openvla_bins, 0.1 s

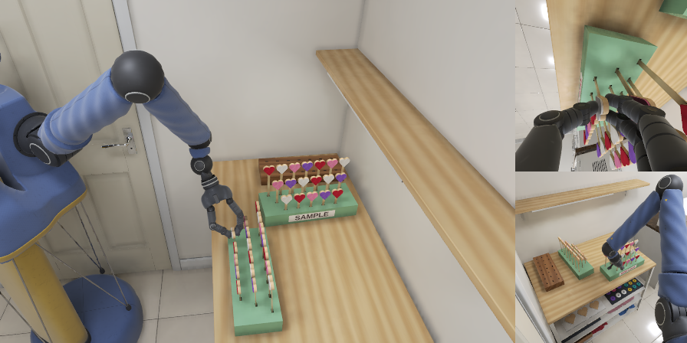R -91 214 1316, 39 91 14, 91 -40 5, 7, tips 0 -15 175, 15 14 178, -15 15 178. Base. Camera 1119, 0 -79 -61

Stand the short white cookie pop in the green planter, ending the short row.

128 131 131 128 129 123 0 128 128 128 128 128 128 128 128 128 128 128 128
